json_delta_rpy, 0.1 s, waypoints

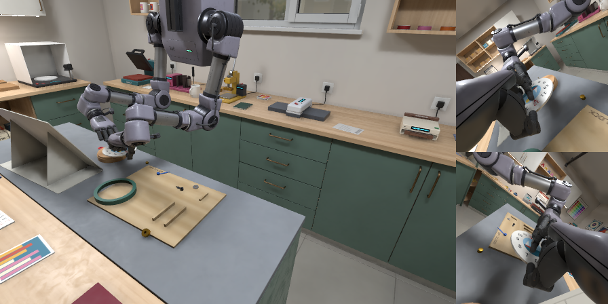R 409 -46 987, 0 37 -93, 0 93 37, 11, tips 15 28 108, 22 64 109, 5 44 74, -11 40 66, -27 38 59. L 410 47 986, 0 -37 -93, 0 93 -37, 10, tips 15 -29 108, 22 -64 109, 5 -44 74, -11 -40 66, -27 -38 59. Base. Camera 752 945 1453, -64 -62 -46, -71 71 2

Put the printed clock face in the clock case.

{"right": {"position": {"x": 0.4, "y": 3.4, "z": 1.2}, "rotation": {"roll": 0.1, "pitch": 0.2, "yaw": -0.2}, "grip": 0.00, "thumb": {"thumb_x": 0.9, "thumb_y": 6.5, "thumb_z": -1.8}, "index": {"index_x": -0.1, "index_y": -0.6, "index_z": -0.1}, "middle": {"middle_x": 0.0, "middle_y": 0.1, "middle_z": 0.8}, "ring": {"ring_x": 0.1, "ring_y": -0.8, "ring_z": 1.2}, "little": {"little_x": 0.3, "little_y": 0.1, "little_z": 0.9}}, "left": {"position": {"x": -0.1, "y": -1.9, "z": 0.9}, "rotation": {"roll": 0.0, "pitch": 0.1, "yaw": 0.3}, "grip": 0.00, "thumb": {"thumb_x": 0.8, "thumb_y": -6.9, "thumb_z": -1.9}, "index": {"index_x": -0.4, "index_y": 1.6, "index_z": -0.9}, "middle": {"middle_x": 0.0, "middle_y": 0.0, "middle_z": -0.1}, "ring": {"ring_x": 0.0, "ring_y": 0.8, "ring_z": -0.5}, "little": {"little_x": 0.0, "little_y": 0.0, "little_z": -0.1}}, "base": {"forward": 0.1, "left": -1.6, "turn_left": -0.2}}
